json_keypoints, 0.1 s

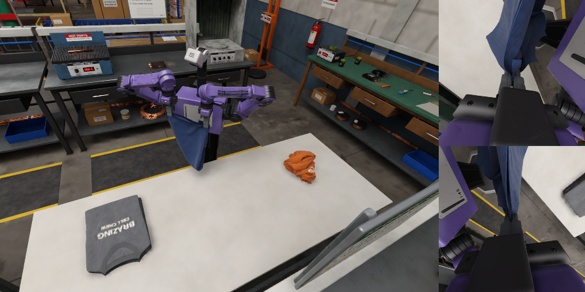R 321 -108 1223, 0 0 -100, 100 2 0, 5. L 321 108 1191, 0 0 -100, -100 -2 0, 8. Base. Camera 1258 342 1909, -73 -11 -67, -22 97 7
{"right": {"points": [321.4, -107.6, 1343.4, 308.6, -108.2, 1223.4, 333.2, -107.6, 1223.3]}, "left": {"points": [321.3, 108.5, 1310.8, 307.0, 107.8, 1190.9, 334.9, 108.3, 1190.8]}, "base": [0.0, 0.0, 0.000]}

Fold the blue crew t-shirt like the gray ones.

{"right": {"points": [320.7, -109.8, 1343.5, 310.3, -110.2, 1223.5, 330.3, -109.8, 1223.5]}, "left": {"points": [320.6, 107.5, 1311.3, 306.7, 106.9, 1191.3, 334.0, 107.3, 1191.3]}, "base": [-0.6, 0.0, -0.108]}
